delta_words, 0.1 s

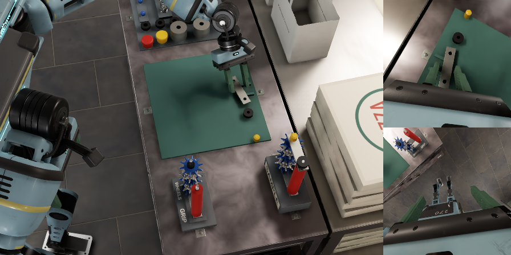R -231 931 461, 0 100 0, -21 0 -98, 110. L 142 1308 933, 22 84 -49, -91 -1 -42, 36. Base. Camera 1334, 0 86 52, 100 0 0

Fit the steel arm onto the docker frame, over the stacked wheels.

R right 0 tipaway 0 L down 1 B500500500
